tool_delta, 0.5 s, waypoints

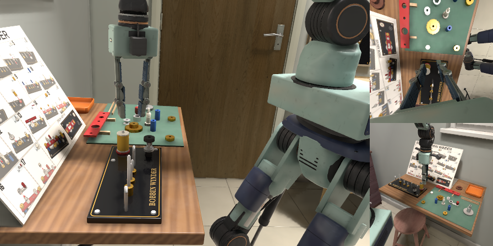R -108 227 683, 0 100 0, 91 0 41, 35. Base. Camera 1137, 3 35 94, 100 -7 0

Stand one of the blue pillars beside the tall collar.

R585580525500500534500 B500500500
